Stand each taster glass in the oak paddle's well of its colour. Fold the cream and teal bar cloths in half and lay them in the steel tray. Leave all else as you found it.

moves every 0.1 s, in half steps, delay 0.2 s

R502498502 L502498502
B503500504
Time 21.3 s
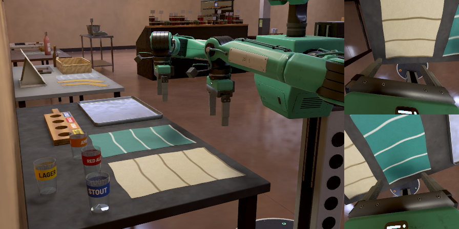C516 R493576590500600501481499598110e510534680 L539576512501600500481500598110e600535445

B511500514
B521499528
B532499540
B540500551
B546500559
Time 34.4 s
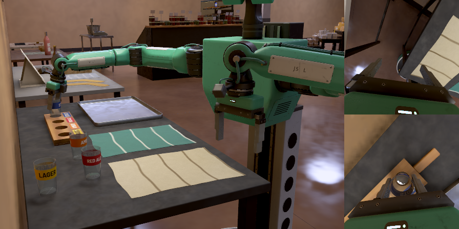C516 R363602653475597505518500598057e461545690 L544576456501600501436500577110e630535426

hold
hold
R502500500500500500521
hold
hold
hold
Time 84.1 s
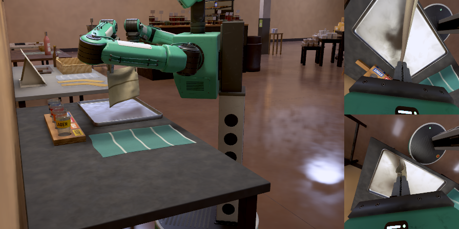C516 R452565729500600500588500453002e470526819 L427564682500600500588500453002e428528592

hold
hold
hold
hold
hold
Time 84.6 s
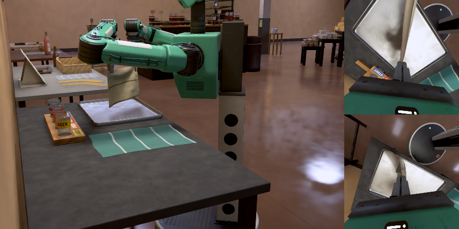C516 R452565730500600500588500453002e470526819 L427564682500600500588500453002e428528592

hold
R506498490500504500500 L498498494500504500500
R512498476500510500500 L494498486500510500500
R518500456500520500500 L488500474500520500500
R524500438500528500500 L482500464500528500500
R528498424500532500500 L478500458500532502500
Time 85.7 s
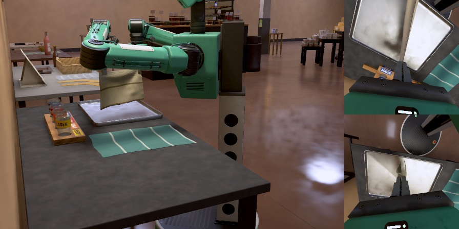C516 R459565707500600501567501426002e457518798 L420565671500600500567500426002e432532582

R508520454496530498500 L478518500494530500500e494504510
R498530476492524496500 L476530514492524498500e490492518
R488542512490514494500 L474542532490512496500e480488540
R480550542488504494500 L474548548488504496500e470500562
R476552558488500494500 L474550558488500498500e468512568
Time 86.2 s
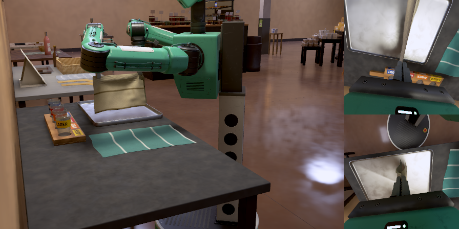C516 R462570691501600498543498410002e452516784 L414570668502600497542497409002e432534582

R476550562488500494500e530554582 L474548558488500498500e470514572
R478548558490500494500 L476548556490500498500
R478548558490500496500 L478548558490498498500
R478550560490500496500 L476548558490498498500
R476550562490500494500 L474548558488500498500
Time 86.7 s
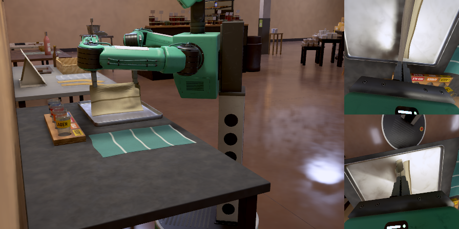C516 R454584704506599487540486410002e457530803 L406583682507599487540485410002e424536600

R476550560490500494500 L476548558490500496500
R476550560490500496500 L476548558490500498500
R478550560490500496500 L476550556490500498500
R478550558490498496500 L476548554490500498500
R476548558490498496500 L478546552490500498500e504518586
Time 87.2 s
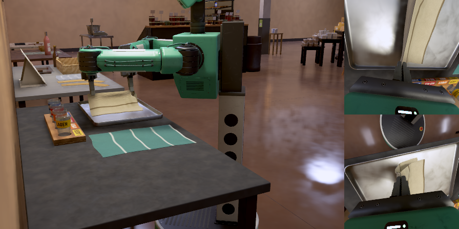C516 R447597720511597477539475412002e469544821 L399597698512597477539474412002e419542623

R478544556492500496500 L478540552492500498500
R482534548 L480530544494500500500
R486526540498500498500 L484522534
R488518532 L486514528
R490514528 L490512524
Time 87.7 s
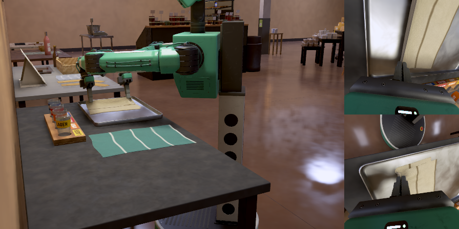C516 R441610735514594469538466414002e481552831 L392609713515594468539465415002e420548645

R494508518 L494506512
R500502506
L502498498
hold
hold
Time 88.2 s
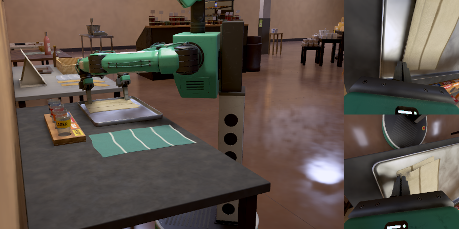C516 R438613740515594469538465414002e484554833 L390612719515594468539465415002e422550653

R502498500500500500523 L502496498500500500524
R502496500 L502494496
R502494500 L502492496
R502490498 L502490498
R502476498 L502478498
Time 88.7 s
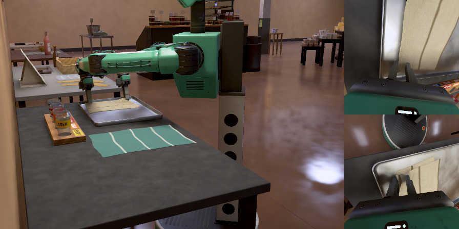C516 R438613741515594469538465414025e484554833 L390612719515594468539465415026e422549653

R502460498 L504460498
R502436496 L504434496
R504416492500498500525e492458496 L504414490502500500524e498444496
R506414480502494502500 L508414470502494500500e498418468
R506426466502488504500 L514424446502488502500e496416446
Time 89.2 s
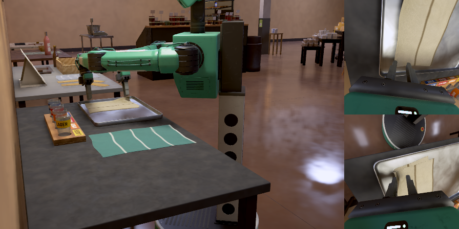C516 R438604740514594469538465414025e484550833 L390603719514594468539465415026e422545652

R504450458504480504500 L522444424504480506500e496432414
R502472456506472506500 L530464410504472508500e498458392
R502488450504470508500 L534480402504468506500e502478386
R502496446504470508500 L534488402506470506500e508488384
R502496444504472508500 L536492404506472506500e514494386
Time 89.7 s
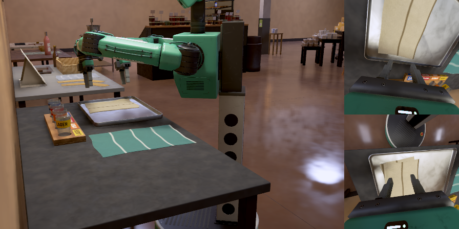C516 R439587732515595474552470420050e476540827 L395585703514595473552470420050e421526632

R502496442504472508500 L538492402504470506500e522496388
R502496442504472508500 L540492402504470506500e528500392
R500496440504472508500 L540492404504472506500e536500392
R498496438504470508500 L542494406504470506500e542500396
R496496438504470508500 L542494406504470506500e550502396
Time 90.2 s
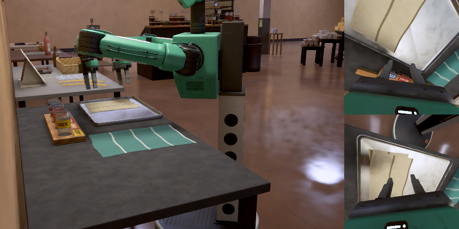C516 R439586717514597482574477437050e463538814 L405583676514597482574477437050e426522599

R496494438504472508500 L542494408504470508500
R496494436504472508500 L546494408504470508500
R496492432504470510500 L546494410504470508500
R496492430504470510500 L546494412504470506500
R494492430504470508500 L548494412504470506500
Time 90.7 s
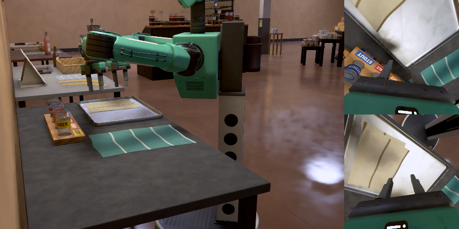C516 R438585699511599490591485460050e452535795 L416582650510599490591486460050e442524569

R492492428504468508500 L550494412504470508500
R492490424504468510500 L550496414504468508500
R494490422504470510500 L550496416504468508500
R494490428504472508500 L546496426504472506500
R496492440502476508500 L538496440502476506500
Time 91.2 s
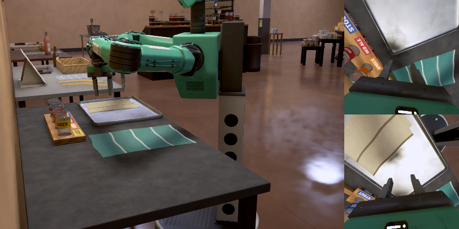C516 R435583678505600497599494489050e445532772 L429581625505600497599495489050e468532545

R496494462500484506500 L524498462500484504500
R498496482500492502500 L514498482500492502500
R498496492500496502500 L508498492500496500500
R502496492500496502500 L506498492
L506498494500498500500
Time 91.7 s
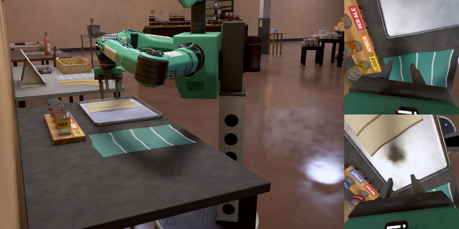C516 R433582664500600500600500508050e443530756 L438581611500600500600500508050e488539535

hold
R502498502
hold
hold
hold
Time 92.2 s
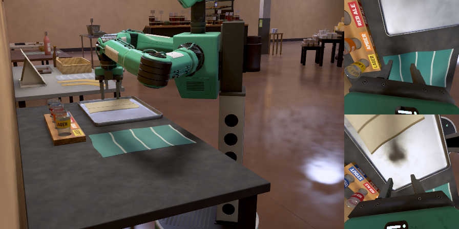C516 R433581662500600500600500510050e443529755 L439581609500600500600500510050e490540534

hold
R502498504 L502498504
hold
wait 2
B500500501
B497504509
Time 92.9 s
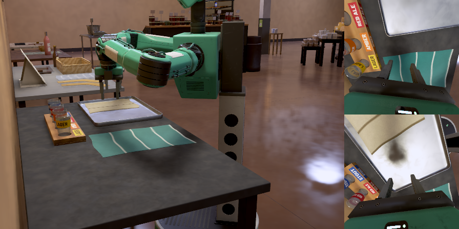C516 R433581663500600500600500510050e443529755 L439581610500600500600500509050e489540534

B493510525
R506498496 L506498496 B488516542
B484520554
B482523561
B482524562
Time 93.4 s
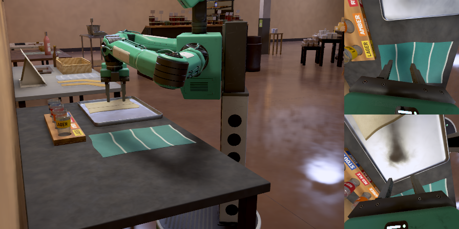C516 R439582646500600500598500519050e441529742 L449581594500600500598500519050e503540526

B484522558
B487518548
B491512533
B496505515
hold
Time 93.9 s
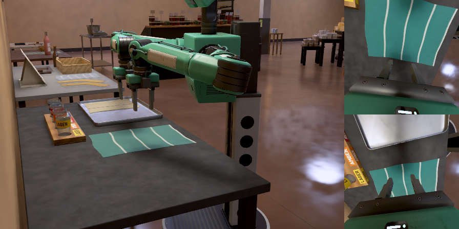C516 R458582611500600500592500539050e439529705 L479581562500600500592500539050e547540507

hold
hold
hold
hold
hold
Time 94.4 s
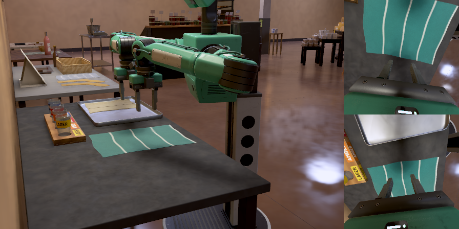C516 R458582610500600500591500540050e439529701 L480581562500600500592500540050e552540505

hold
hold
hold
hold
hold
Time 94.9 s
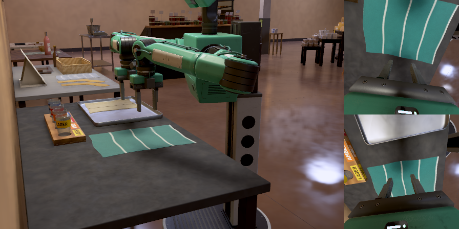C516 R459582610500600500591500540050e439529701 L480581561500600500592500540050e552540505

hold
R502516502 L502516502
R504536500 L502536498
R506560496500502500500 L502560496500502500500
R506580496 L504578494
R506588496 L504586494500502502500
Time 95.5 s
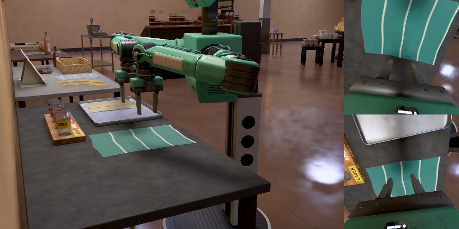C516 R459586610500600500591500540050e439531700 L480585561500600500591500540050e553541505

R506584498500502500500 L502584496500502502500
R504574500 L504574500
R502562502 L502560502
R502542502 L502540502
R502526502 L502526502
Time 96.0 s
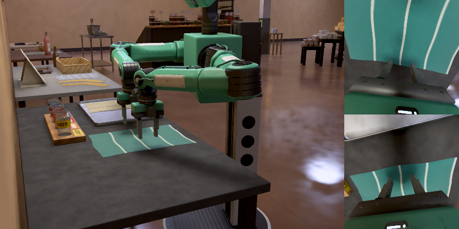C516 R460608608500600500592500539050e439543698 L481608559500600500592500539050e555544505

R502518502 L502518502
R502516502 L502516502
R500508502 L502508502
hold
hold
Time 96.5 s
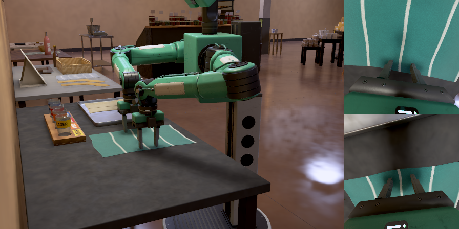C516 R460616608500600500592500539050e439548698 L481616559500600500592500539050e554544505

R500508502498500500490 L500508502500500500490
R500506502498500500490 L500506502500500500490
R500506502500500500490 L500504500500500502490
R500504502500500500490 L500504500500500502490
R500504502500500500490 L500502500500500502490
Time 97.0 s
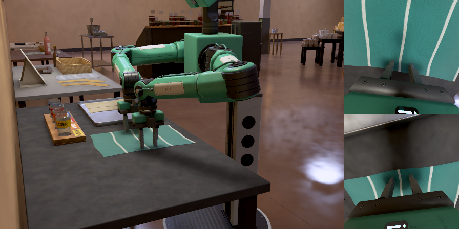C516 R460616608500600500592500539041e439548698 L481616559501600500592499539041e553544505

R500502502500500500490 L500502500500500502490
R500502502500500500490 L500500500500500502490
R500500502500500500490 L500500500498500502490
R502500502500500500492 L500500502498500500491
R502500502500500500493 L500500502500500500493
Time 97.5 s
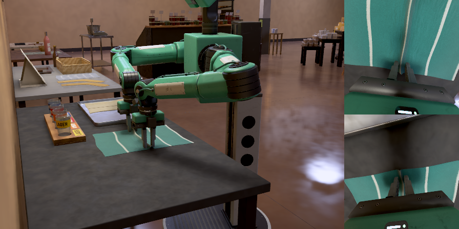C516 R460616608500600500592500539015e439548698 L481616559500600500592500539019e554545505

L500500502500500502495
R502500502498500500495
L502500502500500500500
hold
R502498502 L502498502
